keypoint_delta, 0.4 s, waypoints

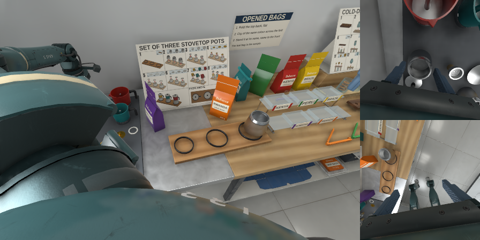R 355 161 199, 0 100 0, 71 0 -71, 110. L -416 462 571, 1 100 2, 7 2 -100, 71. Base. Head 45 47. Camera 537, 0 73 68, 100 0 0

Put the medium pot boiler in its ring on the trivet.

R500500500 L499500501500499522504501473 B500500500
